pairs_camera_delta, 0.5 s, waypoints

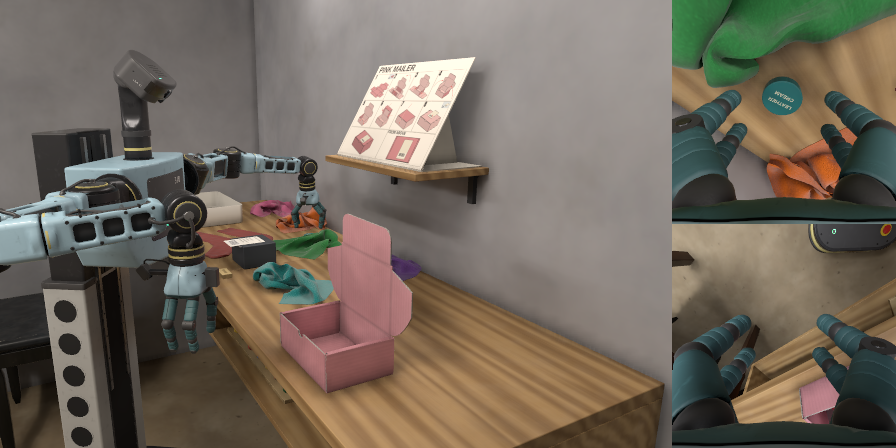R -251 193 932, 1 97 23, 13 -23 96, 59, tips 19 -37 131, 19 38 131, -19 38 131, -19 -38 131. L -101 -3 2002, 3 94 35, -99 -3 17, 75, tips 18 45 131, 19 -47 131, -19 -47 131, -19 47 131. Base. Camera 528, 0 -97 -24

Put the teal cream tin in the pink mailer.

R: position x=+0 y=+0 z=+0 grip=+1 thumb thumb_x=+0 thumb_y=+0 thumb_z=+0 middle middle_x=+0 middle_y=+0 middle_z=+0 ring ring_x=+0 ring_y=+1 ring_z=+0 | L: position x=+4 y=+9 z=+9 rotation rx=+1.0 ry=-5.4 rz=-0.5 grip=-19 thumb thumb_x=+0 thumb_y=-8 thumb_z=+0 index index_x=+0 index_y=+10 index_z=+0 middle middle_x=+0 middle_y=+10 middle_z=+0 ring ring_x=+0 ring_y=-10 ring_z=+0 | base forward=+0 left=+0 turn_left=+0.0
